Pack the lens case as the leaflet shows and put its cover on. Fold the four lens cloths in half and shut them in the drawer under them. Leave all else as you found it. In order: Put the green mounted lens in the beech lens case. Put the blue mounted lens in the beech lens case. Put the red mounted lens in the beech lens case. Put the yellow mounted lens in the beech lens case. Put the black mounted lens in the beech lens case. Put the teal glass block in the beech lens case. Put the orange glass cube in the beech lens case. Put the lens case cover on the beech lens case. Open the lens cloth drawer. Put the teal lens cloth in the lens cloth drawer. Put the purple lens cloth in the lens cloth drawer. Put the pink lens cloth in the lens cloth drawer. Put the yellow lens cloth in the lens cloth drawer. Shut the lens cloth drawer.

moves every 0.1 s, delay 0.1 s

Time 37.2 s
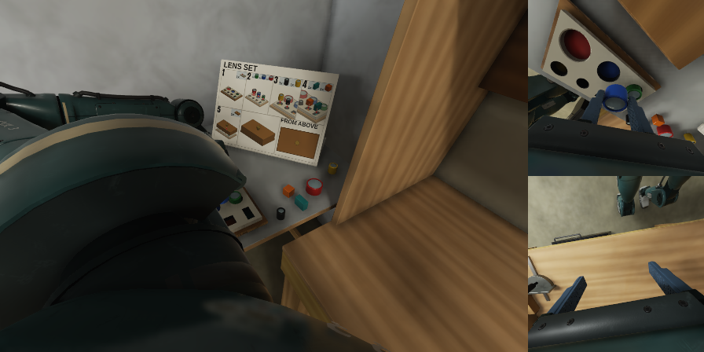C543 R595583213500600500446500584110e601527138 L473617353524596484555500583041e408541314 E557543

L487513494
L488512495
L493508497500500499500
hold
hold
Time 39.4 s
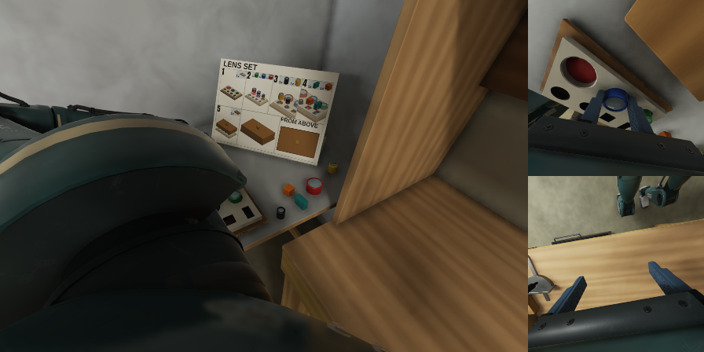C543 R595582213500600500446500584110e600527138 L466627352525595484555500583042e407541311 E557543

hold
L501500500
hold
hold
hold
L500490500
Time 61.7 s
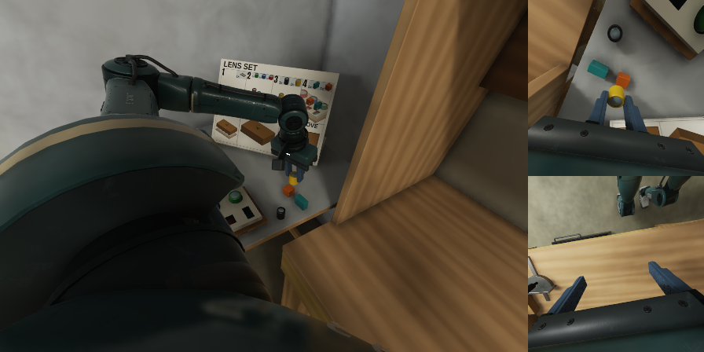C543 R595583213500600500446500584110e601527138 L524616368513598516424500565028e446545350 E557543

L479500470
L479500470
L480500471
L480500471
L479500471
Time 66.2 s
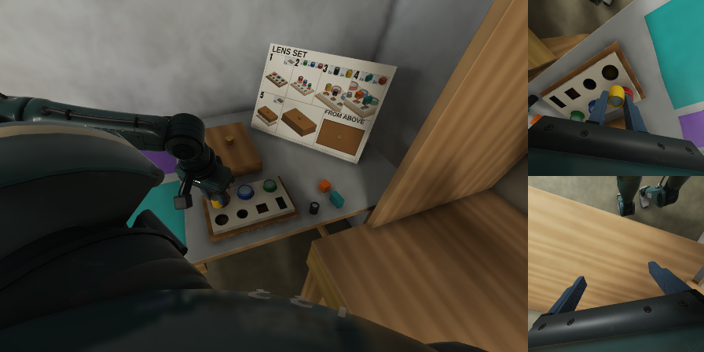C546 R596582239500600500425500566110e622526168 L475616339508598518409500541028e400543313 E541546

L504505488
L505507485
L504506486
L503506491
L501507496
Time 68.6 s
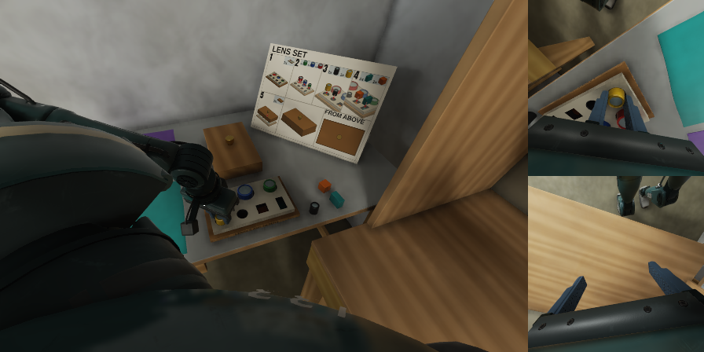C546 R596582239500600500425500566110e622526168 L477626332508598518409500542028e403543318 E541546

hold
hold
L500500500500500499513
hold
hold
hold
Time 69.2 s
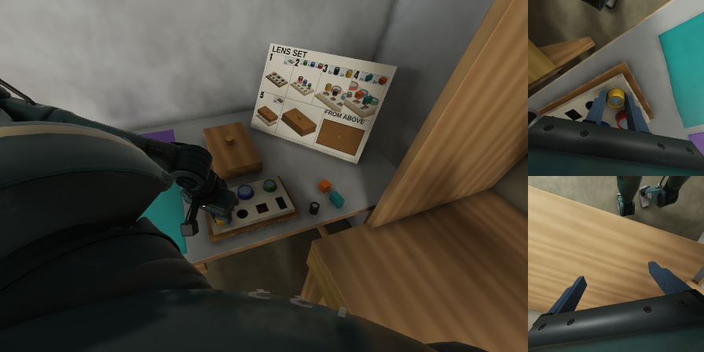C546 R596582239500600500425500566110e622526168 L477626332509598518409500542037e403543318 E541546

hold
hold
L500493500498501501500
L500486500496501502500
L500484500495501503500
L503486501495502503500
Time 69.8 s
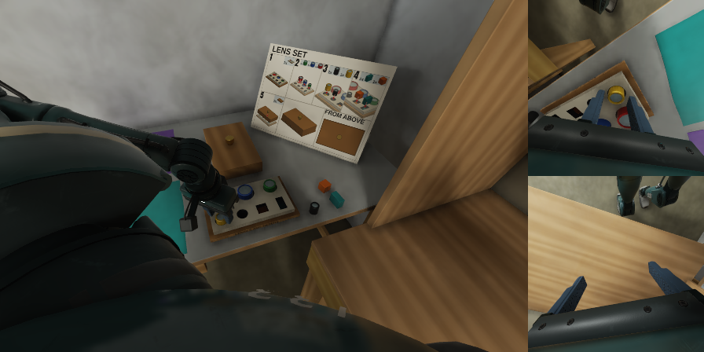C546 R596582239500600500425500566110e622526168 L477623332508599515409500542041e403543317 E541546

L518488504495505503500
L534491507495507503500
L542492508495508503500
L542493508495508503500
L540497507497508502500e542499530
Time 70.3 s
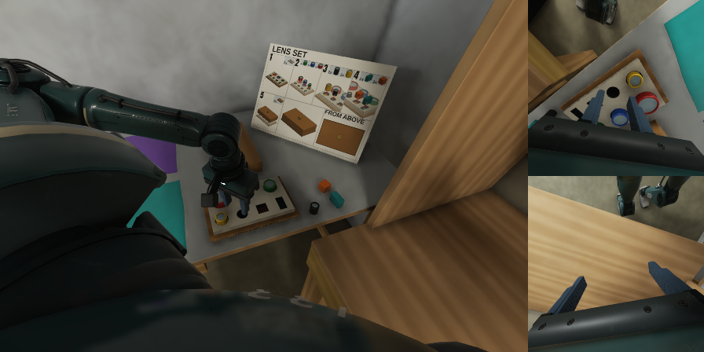C546 R596582238500600500425500566110e622526168 L490617334503600505414500551041e415545330 E541546

L538502506499507500500
L537504506500506500500
L537504506500506500500
L537504507499507500500
L536505507499507500500
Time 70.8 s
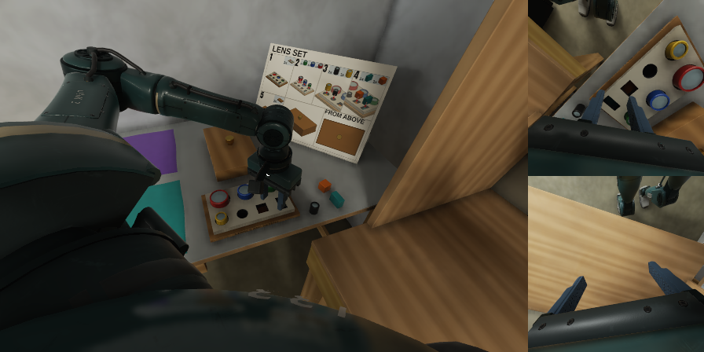C546 R596582239500600500425500566110e622526168 L512617338501600502422500562041e438545343 E541546

L536505506500506500500
L537504506500506500500
L537503506500506500500e539502504
L534504506500506500500e536501502
L521502504500504500500
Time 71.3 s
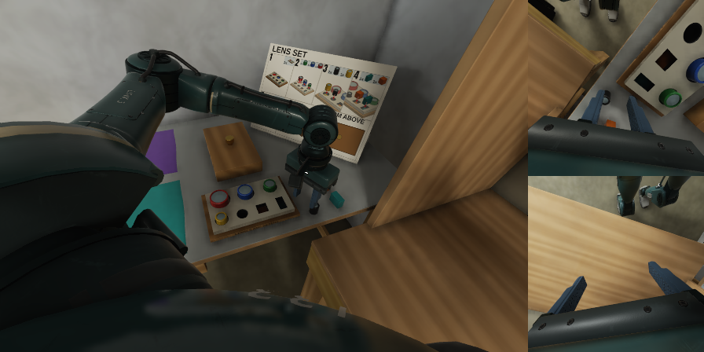C546 R596582239500600500425500566110e622526168 L532619341500600500430500571041e459547347 E541546

hold
L500500500
hold
L500501500
L500505500
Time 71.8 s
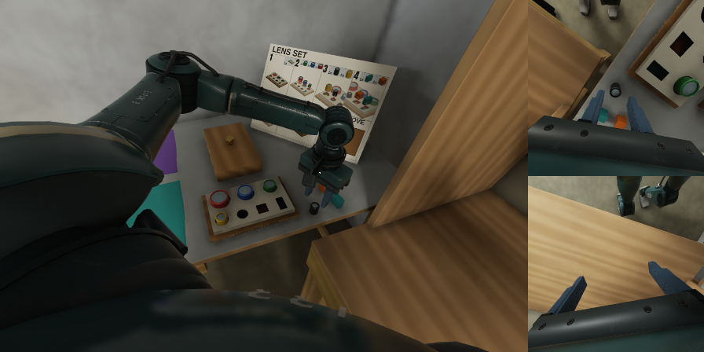C546 R596582239500600500425500566110e622526168 L538620342500600500433500574041e465548348 E541546

L501510500
L502513501
L502512501
L501510500
L500509499
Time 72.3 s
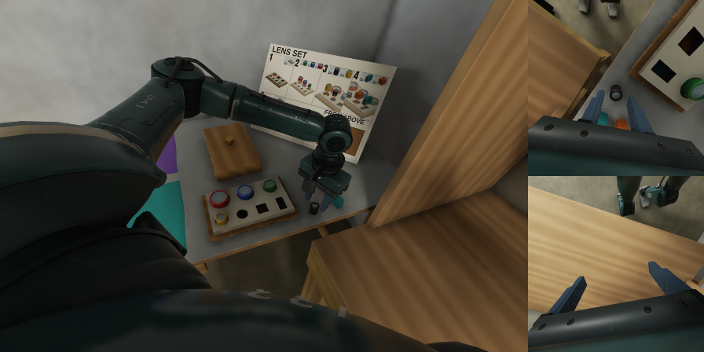C546 R596582239500600500425500566110e622526168 L538625343500600500433500574041e466550347 E541546

L500508500
L500507500
L500504500
hold
hold
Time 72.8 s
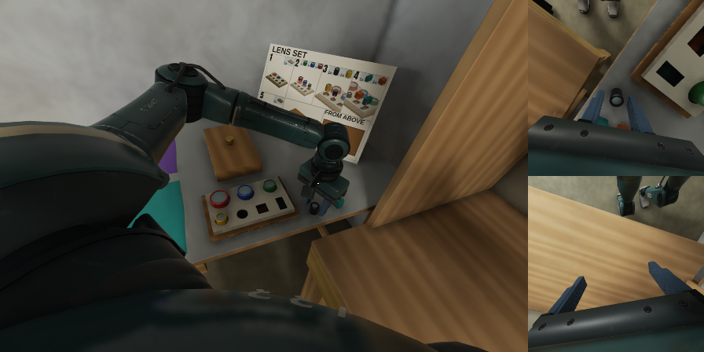C546 R596582239500600500425500566110e622526168 L538629343500600500433500574041e467552347 E541546

L500500500500500500495
hold
L500500500500500500495
hold
L500500500500500500495
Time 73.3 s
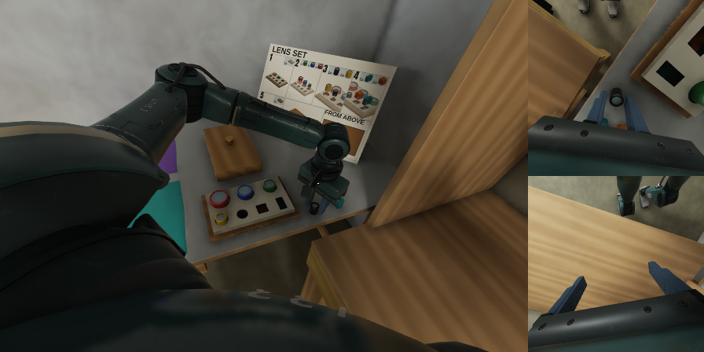C546 R596582239500600500425500566110e622526168 L538629343500600500433500574031e467552347 E541546

hold
L500500500500500500495
hold
L500500500500500500495
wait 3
L499490499
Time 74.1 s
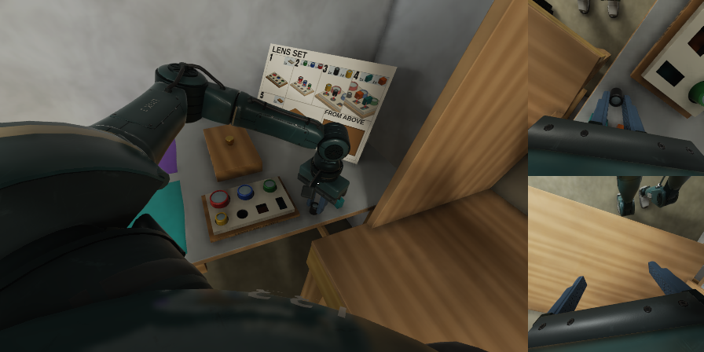C546 R596582239500600500425500566110e622526168 L538629343500600500433500574023e467552347 E541546

L498480499
L498477500
L496479500e495489501
L482487498e483491500
L467496495e467493499
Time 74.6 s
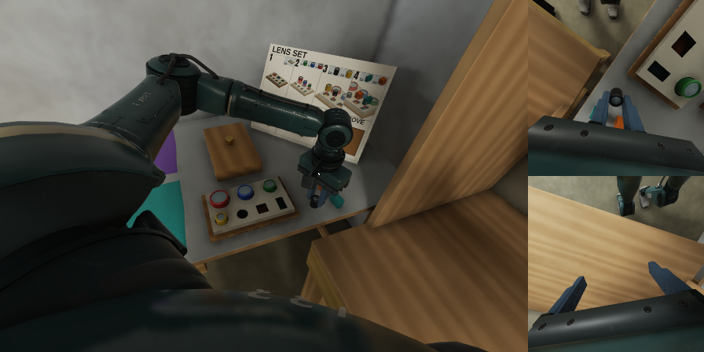C546 R596582239500600500425500566110e622526168 L537620342500600500433500574023e464548348 E541546

L460500494
L460499494
L460499495
L460500495
L460500494
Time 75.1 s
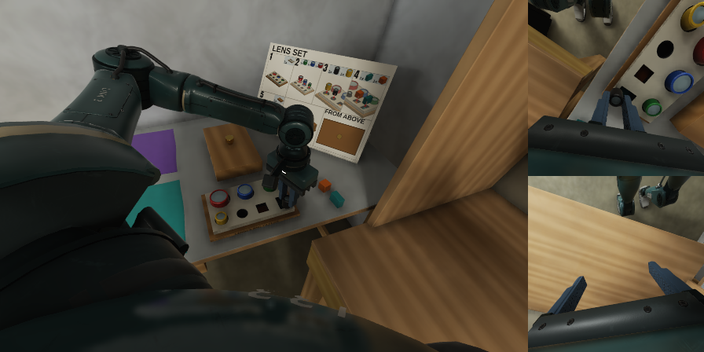C546 R596581239500600500425500566110e622526168 L517618339501600501433500574023e444545345 E541546

L460500494
L460500495
L463500495
L475503496
L487505498
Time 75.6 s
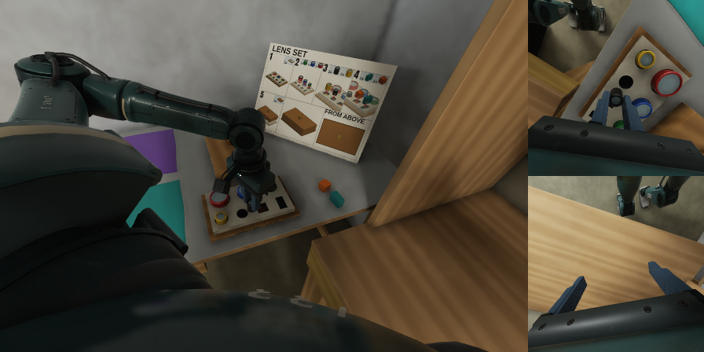C546 R596581239500600500425500566110e622526168 L495618336500600501433500574023e422545335 E541546

L493506500
L495506500499500500500
L497504499
hold
L500500500
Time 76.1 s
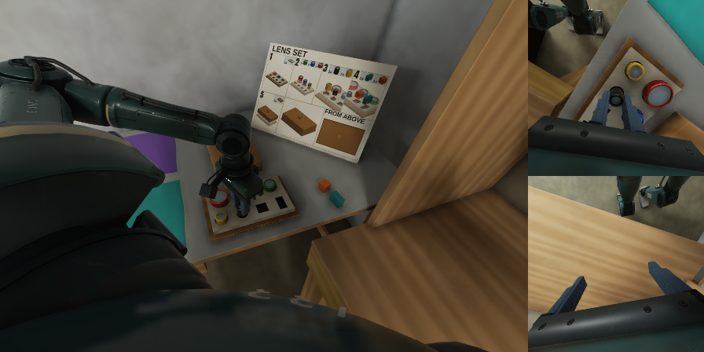C546 R596581239500600500425500566110e622526168 L490621336500600500433500574023e418545332 E541546

hold
hold
L501501501
L501502501
L500503501
L500504501
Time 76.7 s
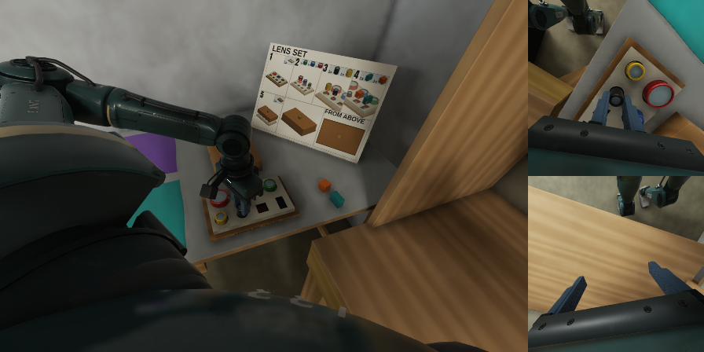C546 R596581239500600500425500566110e622526168 L490622336500600500433500574023e418545332 E541546

L500505500
L500504500
L500504500
L500505500
L500505500
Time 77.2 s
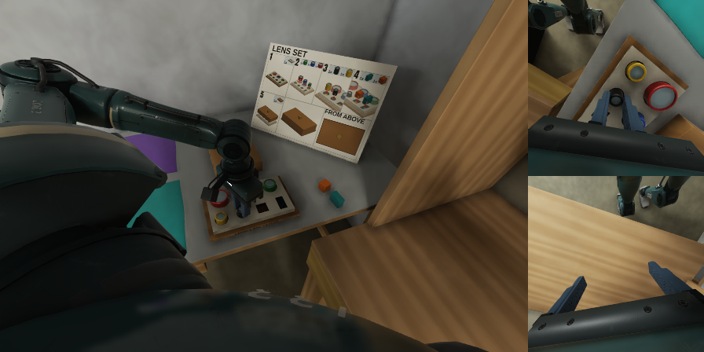C546 R596581239500600500425500566110e622526168 L490624336500600500433500574023e419546333 E541546

L500504499
hold
L500500500
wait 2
L500500500500499500512
hold
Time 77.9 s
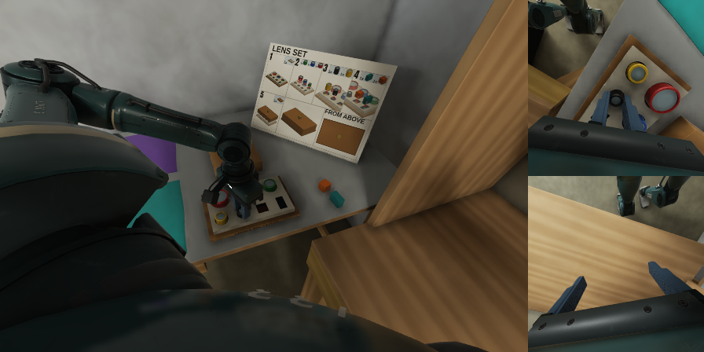C546 R596581239500600500425500566110e622526168 L490626336500600500433500574023e419546333 E541546

hold
hold
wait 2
L501492500
L501485500
L501482500
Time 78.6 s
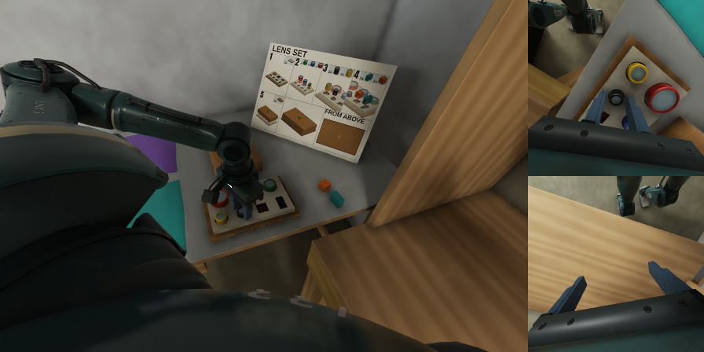C546 R596581239500600500425500566110e622526168 L490624336500600500432500573035e419546333 E541546

L505483501500501500503
L519491505500503500500e517497512
L533498508500504500500e533498521
L540501509501505500500
L541502508500505500504
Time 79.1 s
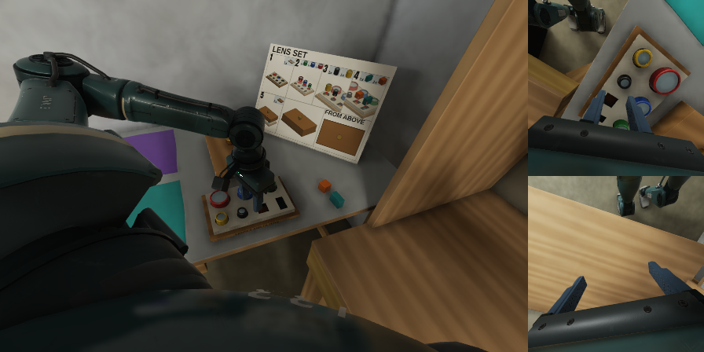C546 R596582239500600500425500566110e622526168 L499618338500600500435500576038e426545337 E541546

L540501508500505500500
L540501509500506500500
L541501509500506500500
L540501509500505500504
L540501509500505499500e540500505
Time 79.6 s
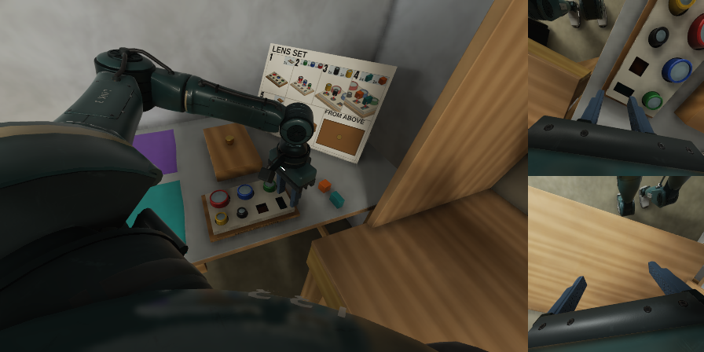C546 R596582239500600500425500566110e622526168 L521619343500600500443500582042e448547346 E541546

Re500500500 L540501509501505499503e540499503
L541501509501505500500
L540501508500505500500
L541500509500505499500
L537501508500505499500
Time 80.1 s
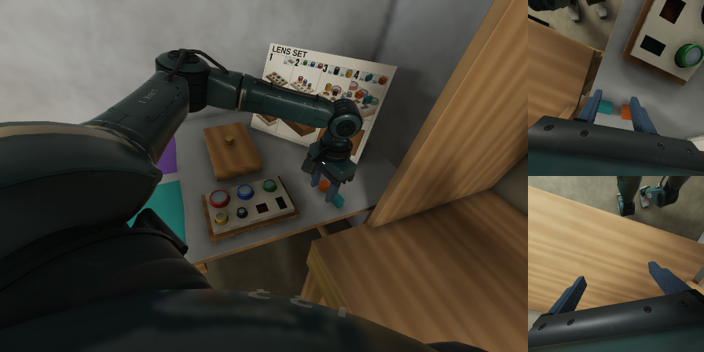C546 R596582239500600500425500566110e622526168 L544619348500600500451500587049e471548347 E541546

L523500505
L507500501501501500503
hold
L499500500
hold
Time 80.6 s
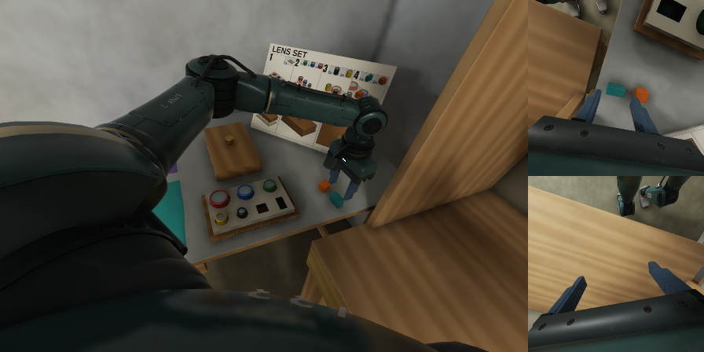C546 R596582239500600500425500566110e622526168 L554619350500600500456500590052e481549346 E541546

hold
hold
L500506500
L501512500
L501514500
L501513500
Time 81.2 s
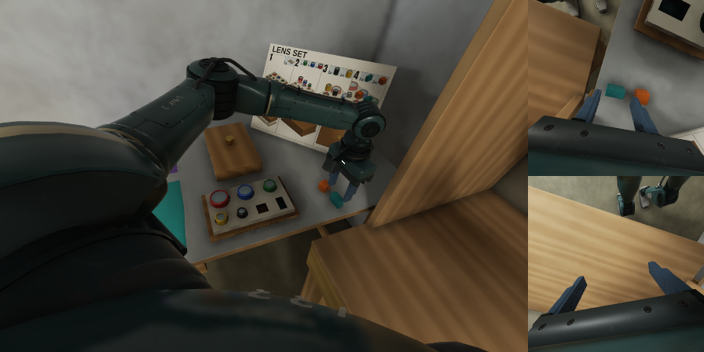C546 R596582239500600500425500566110e622526168 L554622350500600500456500590052e481550346 E541546

L500511500
L500509500
L501508500e502501499
L501507500e502501499
L500504500e501500500
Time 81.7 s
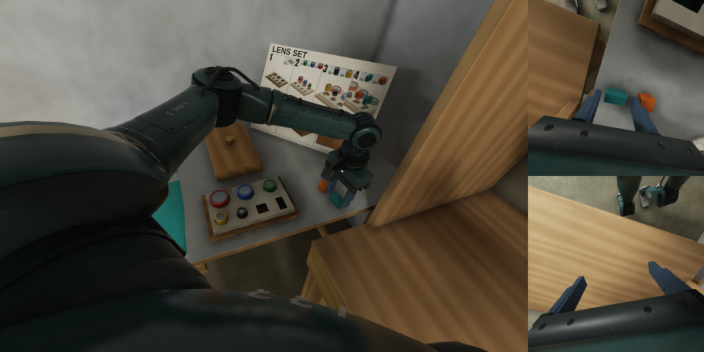C546 R596582239500600500425500566110e622526168 L555628350500600500456500590052e483553345 E541546

hold
hold
hold
L500500500499500500495
hold
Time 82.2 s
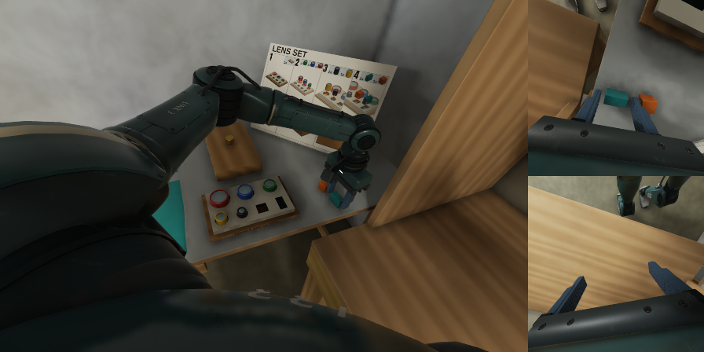C546 R596581239500600500425500566110e622526168 L555629350500600500456500590052e483553345 E541546

L500500500500500500495
hold
L500500500500500500495
hold
L500500500500500500495
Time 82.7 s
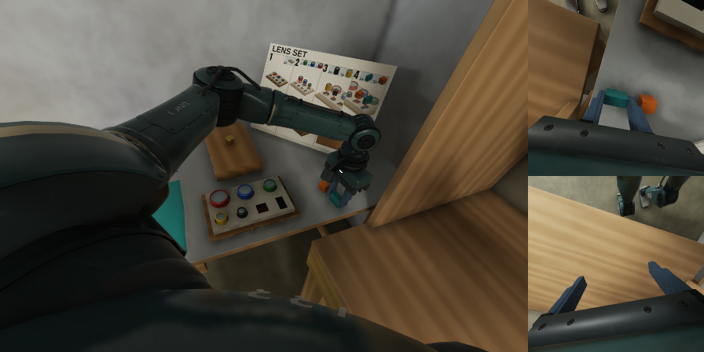C546 R596581239500600500425500566110e622526168 L555629350500600500456500590038e483553345 E541546

hold
hold
hold
L499490500
L498480500500501500505
L498476500
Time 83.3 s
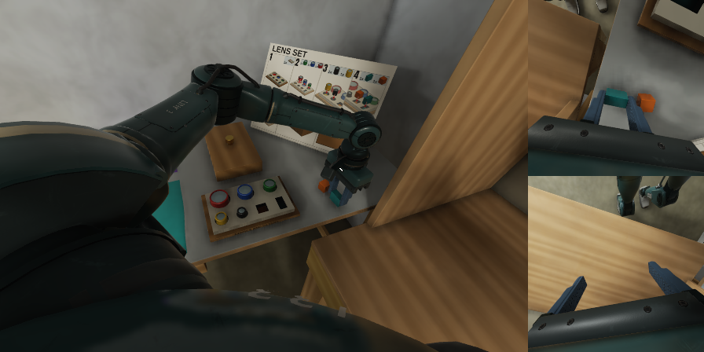C546 R596581239500600500425500566110e622526168 L554626350500600500456500590037e482552345 E541546

L495479499
L482487498500501500500
L467496496500503500500
L461500496500504500500
L460500495499504500500e462495502
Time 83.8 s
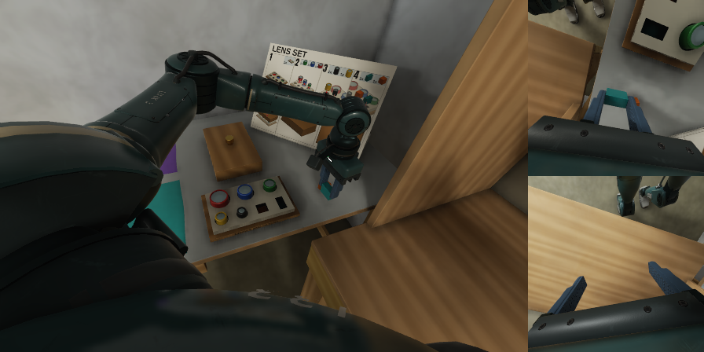C546 R596581239500600500425500566110e622526168 L544619349500600500459500591037e473548347 E541546

L461500495499503500500e463495500
L461500496500503500500e462496498
L461500495500504501500
L463500495500504501500
L474503497
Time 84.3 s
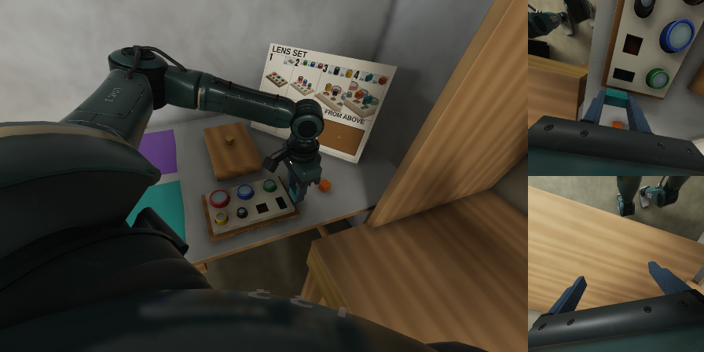C546 R596582239500600500425500566110e622526168 L522619346500600500466500594037e451546347 E541546

L487505499
L493507499
L495506499
L497503500
L499501500
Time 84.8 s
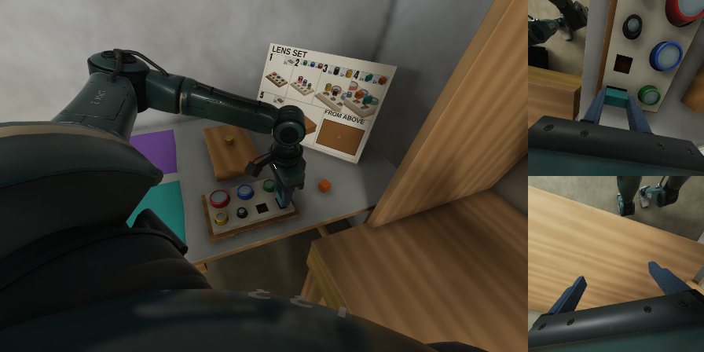C546 R596582239500600500425500566110e622526168 L516622345500600500467500594037e444547345 E541546

hold
hold
L500501500
L500502500
L500503500
L500504500
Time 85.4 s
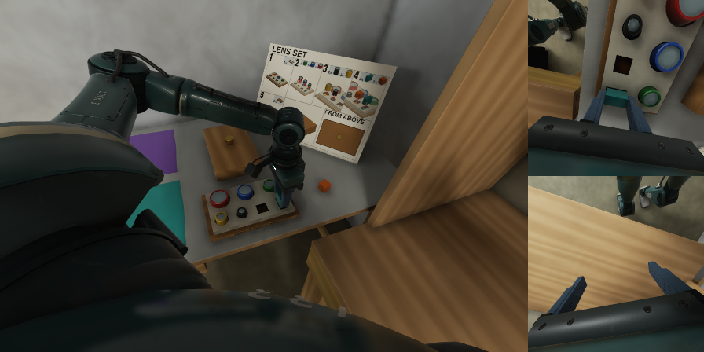C546 R596582239500600500425500566110e622526168 L516623345500600500467500594037e443547345 E541546

L500505500
L500505500
L500505500
L500504500
L500504500
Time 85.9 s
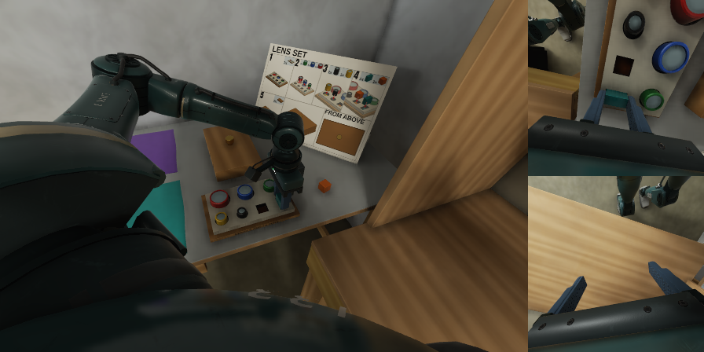C546 R596582239500600500425500566110e622526168 L516625345500600500467500594037e444548345 E541546

L500504500
L500503500
hold
hold
L500502500499500499511
hold
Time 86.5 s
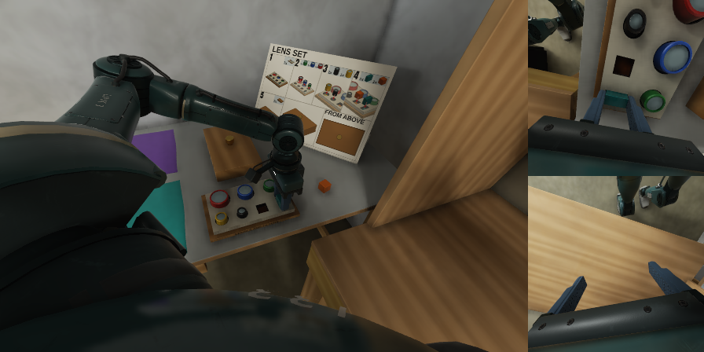C546 R596582239500600500425500566110e622526168 L516626345500600500467500594037e444548345 E541546

L500501500500500500500
hold
hold
hold
L500493500
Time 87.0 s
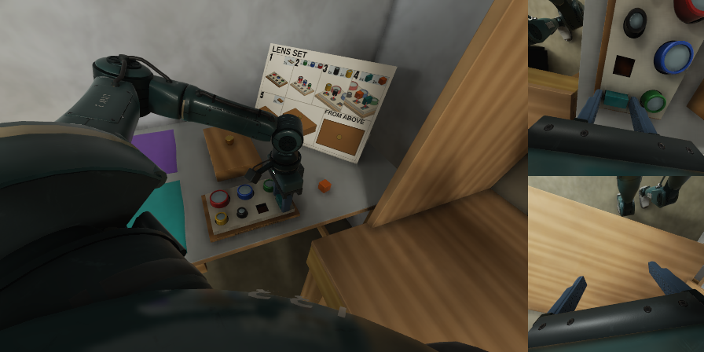C546 R596582239500600500425500566110e622526168 L516627345500600500467500594048e444549345 E541546

L501486500
L501483501
L504484502500499500500
L516491509500496500500
L530498517500494500497e531497507
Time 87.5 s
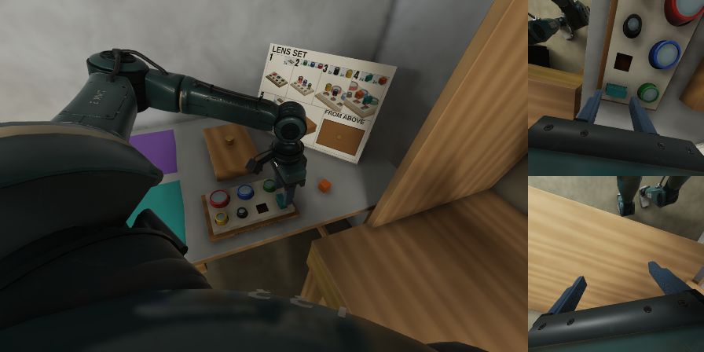C546 R596582239500600500425500566110e622526168 L517619346500600500465500594048e444546345 E541546

L536502519500493500500
L536502520500492500500
L536502520500492500500
L536501520501492500497
L536501520501492500500
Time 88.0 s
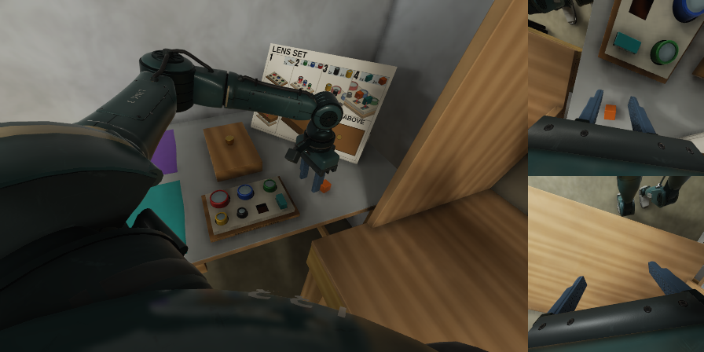C546 R596582239500600500425500566110e622526168 L537620357500600499452501588042e462547348 E541546

L534501518500492500500
L521501511
L506500504501499499500
hold
hold
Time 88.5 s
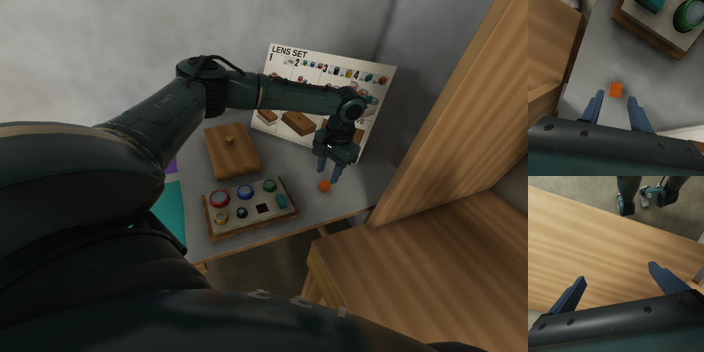C546 R596582239500600500425500566110e622526168 L548620363500600499444501583042e477549347 E541546

L501506500
L501511501500499500500
L501513501e504502499
L501512500500499500500
L501510500
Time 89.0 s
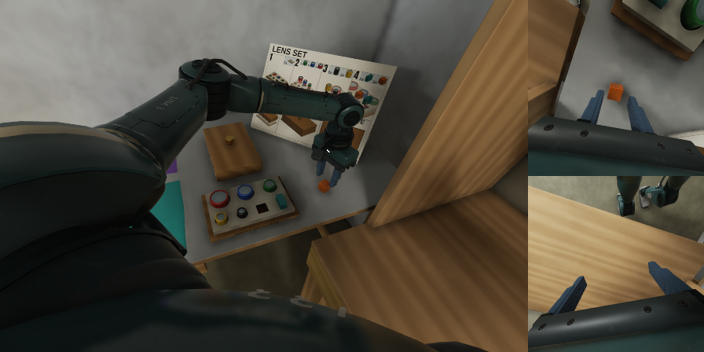C546 R596582239500600500425500566110e622526168 L549625364500600500444501583042e478550346 E541546

L500509500
L500508500
L500507500
L500504500
hold
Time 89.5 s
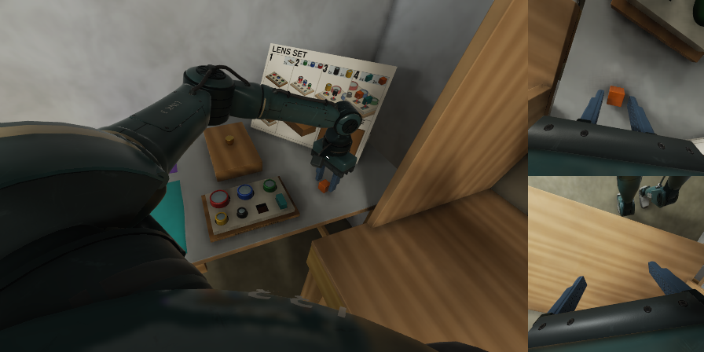C546 R596582239500600500425500566110e622526168 L549629364500600500443501582042e479553346 E541546

hold
L500500500500500500495
hold
L500500500500500500495
hold
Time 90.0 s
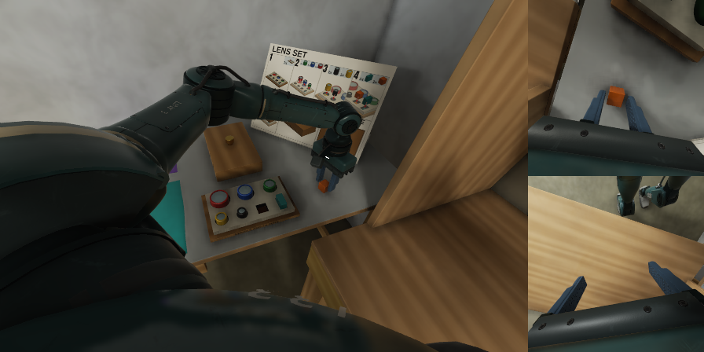C546 R596582239500600500425500566110e622526168 L549629364500600500443500582033e479553346 E541546

L500500500500500500495
hold
L500500500500500500495
hold
hold
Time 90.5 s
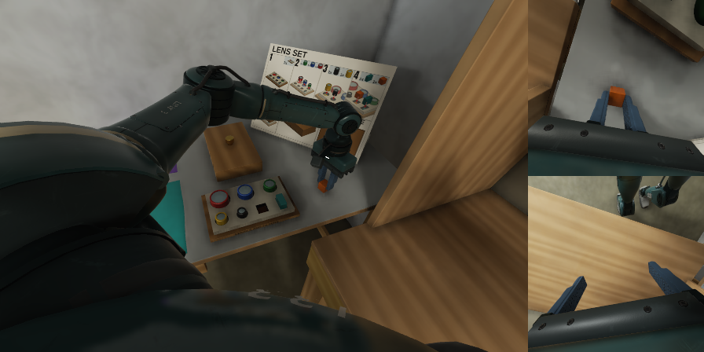C546 R596582239500600500425500566110e622526168 L549629364500600500443500582025e479553346 E541546

hold
L500500500500500500495
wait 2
L498492499
L497484498
L497481498
L497481498
L497481498
